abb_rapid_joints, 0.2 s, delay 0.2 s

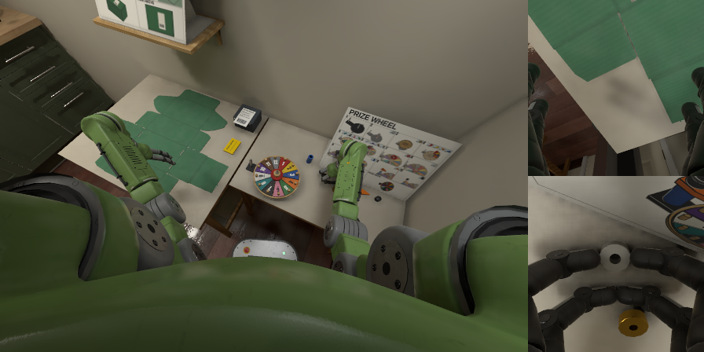R joints 14 -7 38 63 142 115 -143, 475 -294 -3, 0 0 -100, 1 -100 0, 22, tips 18 -19 130, 18 19 130, -18 8 130, -18 -6 130. L joints 42 -11 69 52 125 141 -147, 398 485 146, 0 0 -100, 64 -77 0, 126, tips 18 74 147, 18 -74 147, -18 -74 147, -18 74 147. Torso joints 728. Base. Camera 93 6 793, 43 3 -90, 8 -100 0
T_ROB_R: MoveAbsJ [13.8,-6.9,38.2,63.0,141.6,115.3,-142.9], vmax, fine, tool0;
T_ROB_R: g_MoveTo 21.8;
T_ROB_R: Set_thumb [18.4,-19.1,130.1];
T_ROB_R: Set_index [18.4,18.7,130.3];
T_ROB_R: Set_middle [-18.4,7.6,130.4];
T_ROB_R: Set_ring [-18.4,-6.3,130.3];
T_ROB_L: MoveAbsJ [42.2,-11.4,69.1,51.9,125.2,141.2,-147.1], vmax, fine, tool0;
T_ROB_L: g_MoveTo 126.1;
T_ROB_L: Set_thumb [18.4,74.0,146.6];
T_ROB_L: Set_index [18.4,-74.1,146.5];
T_ROB_L: Set_middle [-18.4,-74.1,146.5];
T_ROB_L: Set_ring [-18.4,74.1,146.5];
Set_torso [727.8];
Set_base [0.0,0.0,0.0];

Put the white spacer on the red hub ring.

T_ROB_R: MoveAbsJ [13.8,-6.9,37.8,62.8,141.9,114.8,-142.6], vmax, fine, tool0;
T_ROB_R: g_MoveTo 4.4;
T_ROB_R: Set_thumb [18.4,-13.4,128.7];
T_ROB_R: Set_index [18.4,12.7,128.3];
T_ROB_R: Set_middle [-18.4,2.5,127.5];
T_ROB_R: Set_ring [-18.4,-1.3,127.4];
T_ROB_L: MoveAbsJ [42.1,-11.4,69.2,51.9,125.2,141.3,-147.0], vmax, fine, tool0;
Set_base [0.0,0.1,0.0];
